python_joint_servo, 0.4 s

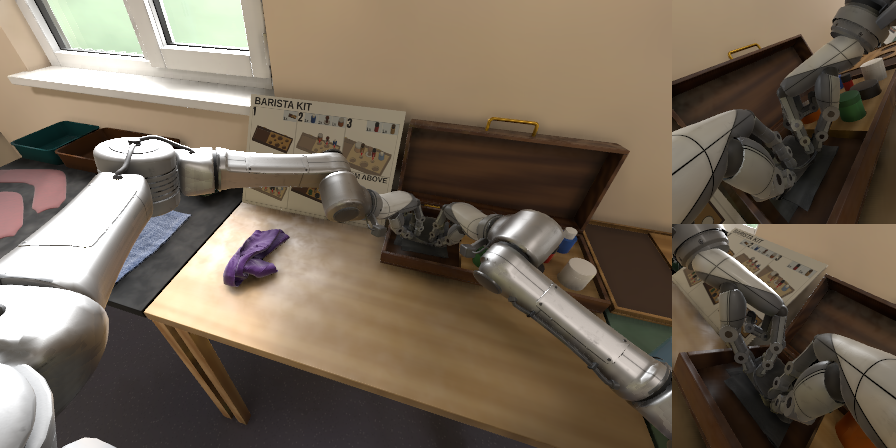R joints 40 35 -45 108 28 -54 41, 697 -53 48, 23 27 -94, 83 44 33, 0, tips 17 42 135, 27 52 135, 6 54 136, -11 46 60. L joints 72 48 -78 88 -118 21 -144, 695 10 50, 18 -34 -92, -76 55 -35, 0, tips 18 -45 133, 26 -62 135, 6 -59 134, -11 -47 60. Torso joints 642. Base. Head 17 41. Camera 137 25 548, 71 22 -66, 29 -96 0
right.servo_j([0.701, 0.610, -0.786, 1.884, 0.484, -0.950, 0.709])
right.gripper.move(0.000)
right.move_thumb(0.017, 0.042, 0.135)
right.move_index(0.027, 0.052, 0.135)
right.move_middle(0.006, 0.054, 0.136)
right.move_ring(-0.011, 0.046, 0.060)
left.servo_j([1.251, 0.834, -1.356, 1.532, -2.062, 0.372, -2.513])
left.gripper.move(0.000)
left.move_thumb(0.018, -0.045, 0.133)
left.move_index(0.026, -0.062, 0.135)
left.move_middle(0.006, -0.059, 0.134)
left.move_ring(-0.011, -0.047, 0.060)
torso.move(0.642)
base.move(0.000, 0.000, 0.000)
head.move(0.299, 0.722)

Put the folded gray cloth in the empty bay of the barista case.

right.servo_j([0.693, 0.611, -0.787, 1.890, 0.478, -0.950, 0.710])
right.move_thumb(0.020, 0.067, 0.124)
right.move_index(0.022, 0.041, 0.130)
right.move_middle(0.005, 0.040, 0.129)
left.servo_j([1.253, 0.835, -1.360, 1.537, -2.058, 0.380, -2.511])
left.move_thumb(0.020, -0.064, 0.125)
left.move_index(0.024, -0.050, 0.131)
left.move_middle(0.006, -0.050, 0.130)
